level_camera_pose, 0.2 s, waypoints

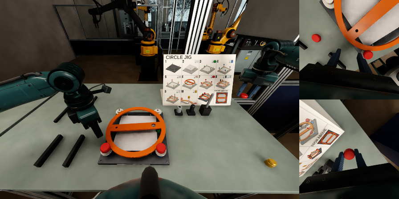R 480 291 415, 1 100 0, 86 -1 -51, 33. L -199 317 228, 1 100 0, 64 -1 -77, 51. Base. Head 0 38. Camera 1264, 0 61 79, 100 0 0
R620573354501600500586499449033 L450579307501600500564499423051 B500500500 E500500

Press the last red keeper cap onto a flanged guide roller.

R609566352501600500586499449000 L443584316500600500563500423051
